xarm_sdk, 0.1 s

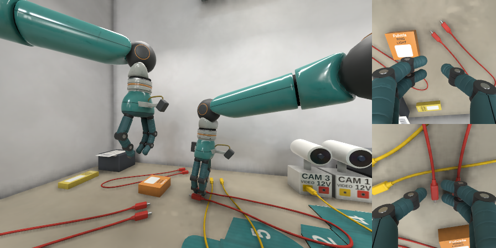R 581 7 870, 0 9 -100, -94 33 3, 21, tips 0 -19 146, 12 18 146, -12 19 146. L 501 176 996, 3 7 -100, -95 32 -1, 20, tips 0 19 145, 12 -18 147, -12 -18 147. Base. Head 7 0. Camera 195 11 1063, 99 12 0, 12 -99 0
right.set_servo_cartesian([581.0, 7.3, 870.0, 178.4, 5.0, -109.5])
right.set_gripper_position(140)
right.move_thumb(0.0, -19.4, 145.5)
right.move_index(11.5, 18.0, 146.4)
right.move_middle(-11.5, 18.9, 146.4)
left.set_servo_cartesian([500.7, 176.0, 995.8, -179.5, 4.4, -108.7])
left.set_gripper_position(138)
left.move_thumb(0.0, 19.3, 145.3)
left.move_index(11.5, -18.2, 146.6)
left.move_middle(-11.5, -18.3, 146.8)
base.move(0.0, 0.0, 0.0)
head.move(6.8, 0.1)

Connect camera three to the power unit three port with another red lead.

right.set_servo_cartesian([581.1, 7.6, 866.0, 178.5, 5.0, -109.5])
right.set_gripper_position(142)
right.move_thumb(0.0, -19.7, 145.6)
right.move_index(11.5, 18.1, 146.4)
right.move_middle(-11.5, 19.2, 146.4)
left.set_servo_cartesian([500.7, 175.9, 994.9, -179.5, 4.4, -108.7])
left.set_gripper_position(139)
left.move_thumb(0.0, 19.1, 145.5)
left.move_index(11.5, -17.7, 146.8)
left.move_middle(-11.5, -18.2, 146.8)
